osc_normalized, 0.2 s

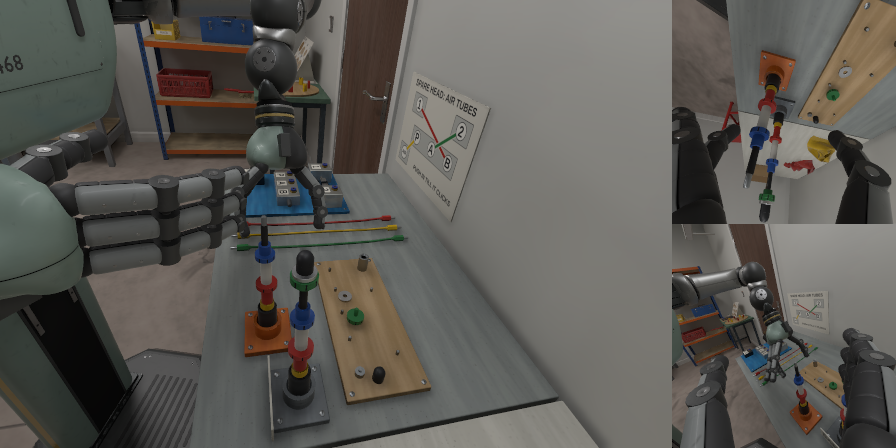R 368 -189 372, 30 95 -7, 94 -30 -12, 126, tips 0 -75 145, 23 74 147, 0 74 147, -23 74 147. L 433 -1 207, 17 -43 -89, 89 46 -5, 103, tips 0 62 145, 23 -99 132, 0 -58 147, -23 -102 129. Base. Camera 531 -424 503, -3 83 -56, 99 9 9

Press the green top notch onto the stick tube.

[0.000, 0.000, 0.000, 0.000, 0.000, 0.000, -1.00, 0.000, 0.000, 0.000, 0.000, 0.000, 0.000, 0.000, 0.000, 0.000, 0.000, 0.000, 0.000, 0.116, 0.128, -0.011, 0.000, 0.000, 0.007, -0.38, 0.000, -0.020, -0.001, 0.000, 0.000, 0.000, 0.000, 0.042, 0.000, 0.000, 0.000, 0.000, 0.000, 0.000, 0.000]
